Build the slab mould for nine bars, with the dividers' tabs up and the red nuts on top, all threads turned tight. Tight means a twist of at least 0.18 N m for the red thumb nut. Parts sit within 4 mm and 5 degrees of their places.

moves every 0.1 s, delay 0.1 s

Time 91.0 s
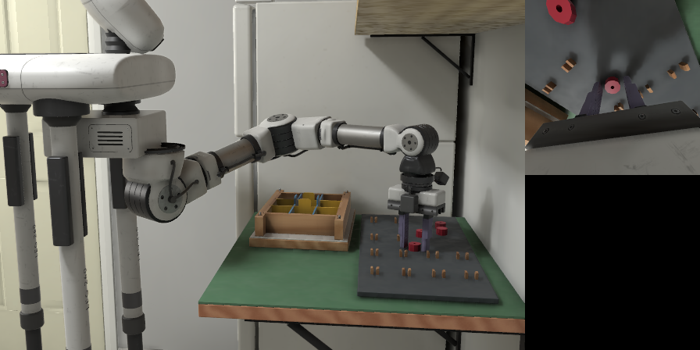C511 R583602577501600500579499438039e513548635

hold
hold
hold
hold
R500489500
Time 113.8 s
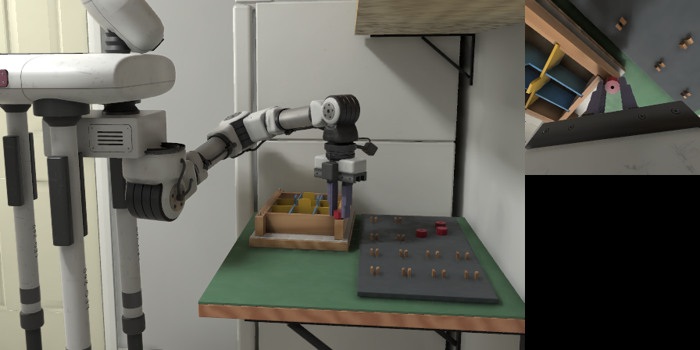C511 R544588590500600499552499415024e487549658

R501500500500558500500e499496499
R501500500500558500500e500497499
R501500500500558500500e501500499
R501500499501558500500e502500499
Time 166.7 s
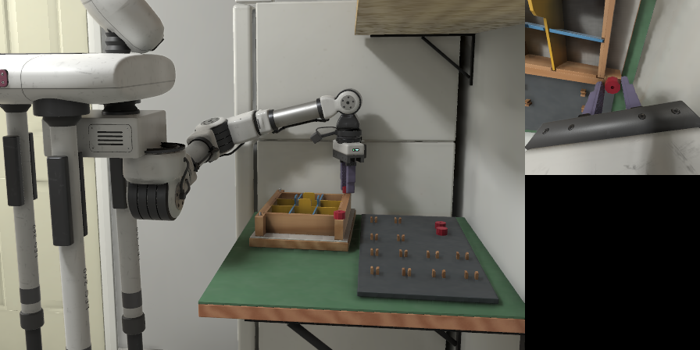C511 R558587656501600499475501597031e470553667

R500500500500446500500
R500499500500444500500
R499499500500444500500
R500500500500444500500
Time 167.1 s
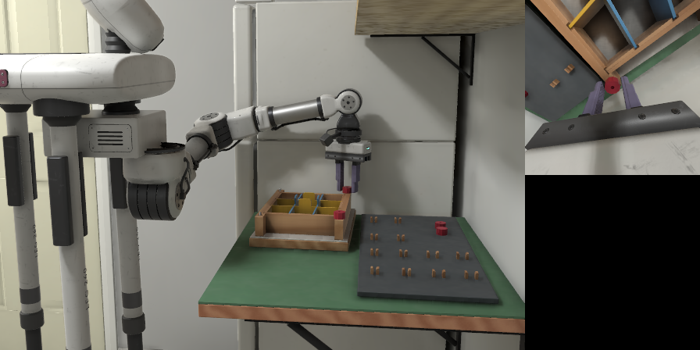C511 R557587656501600500408501540031e469548666

R500500500500444500500
R500500500500444500500e497486496
R500500500500444500500
R500500500500444500500
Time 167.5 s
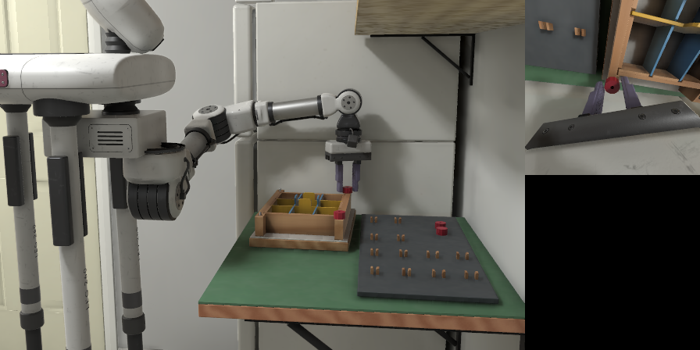C511 R558587656500600500409500458031e468543664

R500500500500444500500
R500500500500445499500
R500500500500445499500e499496499
R500500500500444500500e500500500
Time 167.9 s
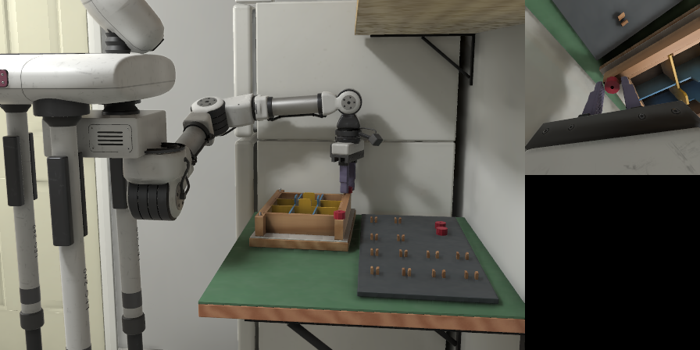C511 R558587656501600500460500408031e467539663

R500500500500444500500e500503501
R500500500500444500500e500502501
R500500501500444500500
R500500500500448500494e500502501
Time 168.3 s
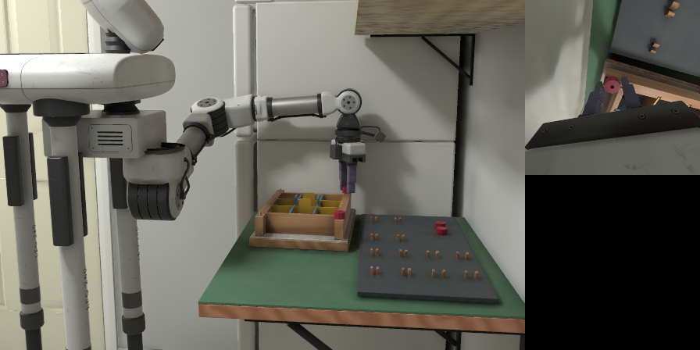C511 R558587656501600499551499414031e467539663

R500500500500467500500
hold
R500500500500498500494
hold
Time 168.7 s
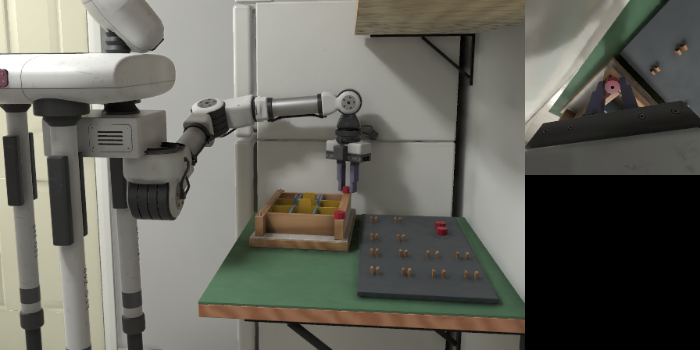C511 R558587656501600499574499432025e467540663

R500500500500500500494
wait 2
R500500500500524500500
R500500500500547500500
R500500500500555500500e502515505
R500500500500556500500
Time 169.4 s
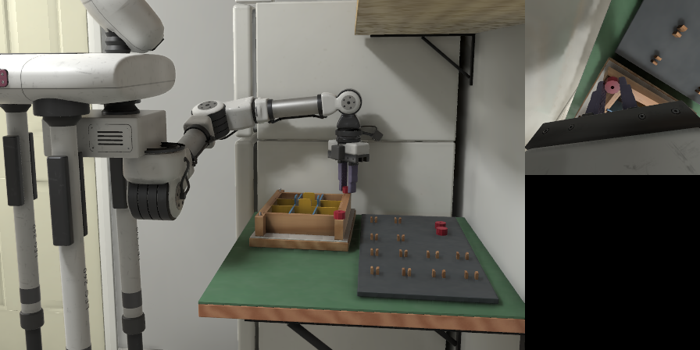C511 R558587656501600499547499412024e468542664

R500500500500556500500
R500500500500556500500
R500500500500556500500
R500500500500556500500
